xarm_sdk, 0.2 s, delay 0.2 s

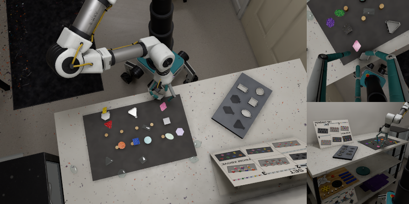R 298 -322 58, 17 -12 -98, -98 9 -18, 55, tips 0 -34 200, 29 17 200, -29 17 200. Base. Camera 544 -661 1242, -21 22 -95, 74 67 -1
arm.set_servo_cartesian([298.1, -321.8, 57.6, -169.4, -5.8, -96.1])
arm.set_gripper_position(269)
arm.move_thumb(0.0, -34.1, 199.9)
arm.move_index(29.5, 17.2, 199.6)
arm.move_middle(-29.3, 17.1, 199.9)
base.move(0.0, 0.0, 0.0)

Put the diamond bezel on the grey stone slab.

arm.set_servo_cartesian([265.0, -331.0, 47.2, -168.9, -7.0, -91.7])
arm.move_thumb(0.0, -33.7, 199.9)
arm.move_index(29.1, 16.8, 199.5)
arm.move_middle(-28.9, 16.8, 199.8)
base.move(0.0, 0.2, 0.0)
